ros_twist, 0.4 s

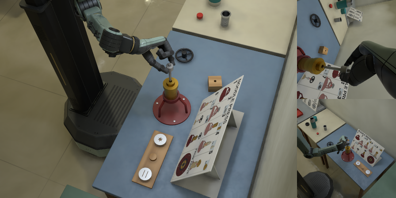R 542 -163 314, 69 -13 -71, 20 98 1, 11, tips 20 36 149, 21 77 150, 9 54 76, -13 52 68. Base. Camera 903 -930 1388, -29 47 -84, 91 41 -8

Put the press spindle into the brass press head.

twist: {linear: {x: -0.001, y: 0.001, z: -0.012}, angular: {x: 0.00, y: 0.00, z: 0.00}}
gripper: {position: 0.000}
thumb: {thumb_x: 0.000, thumb_y: 0.000, thumb_z: 0.000}
index: {index_x: 0.000, index_y: 0.000, index_z: 0.000}
middle: {middle_x: 0.000, middle_y: 0.000, middle_z: 0.000}
ring: {ring_x: 0.000, ring_y: 0.000, ring_z: 0.000}
cmd_vel: {linear: {x: 0.000, y: 0.000}, angular: {z: 0.000}}
